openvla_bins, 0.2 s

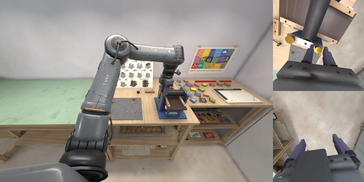R 298 504 -105, 0 80 59, 12 59 -80, 94. L 195 7 665, 0 80 60, 22 58 -78, 33. Base. Head 83 36. Camera 602, 0 -80 -59

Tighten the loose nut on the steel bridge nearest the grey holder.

128 128 128 128 128 128 255 128 128 128 129 59 77 89 128 128 128 128 128
